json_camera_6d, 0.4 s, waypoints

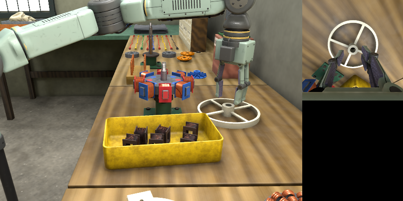R 216 -19 728, 1 92 39, 72 26 -64, 50. Base. Camera 328, -1 -92 -38
{"arm": {"position": [0.216, -0.019, 0.728], "rotation": [0.695, -0.280, 0.662, 0.719, 0.264, -0.643], "gripper": 0.050}, "base": [0.000, 0.000, 0.000]}

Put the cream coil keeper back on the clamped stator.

{"arm": {"position": [0.218, 0.006, 0.739], "rotation": [0.695, -0.280, 0.663, 0.719, 0.265, -0.642], "gripper": 0.050}, "base": [0.000, 0.000, 0.000]}
